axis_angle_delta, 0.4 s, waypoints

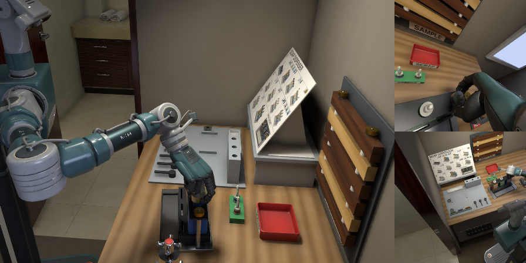R 533 -390 154, 0 0 -100, 65 -76 0, 33, tips 13 24 124, 24 72 125, 7 72 125, -10 43 56, -22 41 51. Base. Camera 375 -1135 750, 18 86 -47, 98 -19 2

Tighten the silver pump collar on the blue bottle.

position: -0.1 0.0 0.2; rotation: 0.00 0.01 1.00 27.9; gripper: 4.2; thumb: 0.1 -0.5 0.0; index: 0.0 0.4 0.0; middle: -0.1 0.4 0.0; ring: 0.0 -0.2 0.6; little: 0.1 -0.2 0.6
base: 0.0 0.0 0.0
